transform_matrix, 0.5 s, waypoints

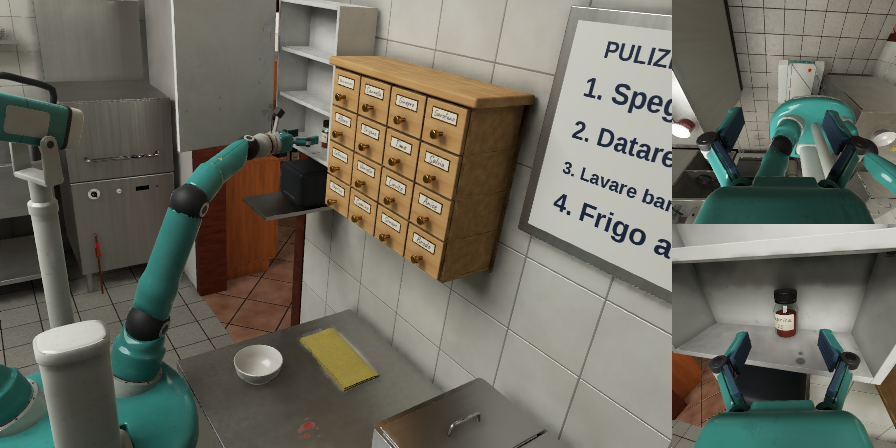R 279 -774 1485, 22 -98 1, -98 -22 0, 85. L 414 198 1323, 0 0 -100, 0 -100 0, 96. Camera -1155 73 1943, 75 -52 -41, -54 -84 8
right matrix: -0.003 -0.976 0.219 0.279 0.011 -0.219 -0.976 -0.774 1.000 -0.001 0.011 1.485; gripper: 0.085
left matrix: 1.000 0.000 0.000 0.414 0.000 -1.000 -0.001 0.198 0.000 0.001 -1.000 1.323; gripper: 0.096

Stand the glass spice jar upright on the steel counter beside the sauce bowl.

right matrix: 0.001 -0.977 0.213 0.297 -0.006 -0.213 -0.977 -0.868 1.000 0.000 -0.006 1.485
left matrix: 1.000 0.000 0.000 0.415 0.000 -1.000 0.000 0.197 0.000 0.000 -1.000 1.323
